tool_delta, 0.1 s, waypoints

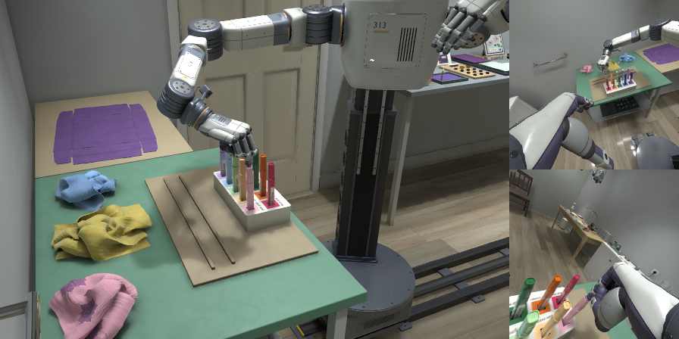R -18 469 974, 35 94 -4, 87 -34 -36, 0, tips 21 44 80, 18 45 124, 6 43 74, -10 40 66, -22 39 59. L 458 203 1065, -14 94 32, 85 -6 53, 96, tips 15 12 123, 21 -106 124, 4 -106 125, -13 -107 122, -28 -104 102. Base. Camera 1456, 0 45 89, 100 0 0

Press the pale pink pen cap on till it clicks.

R519489489500499499500t501501501i499501501m500500500r500500501l500500501 L500501500500499500500 B500500500
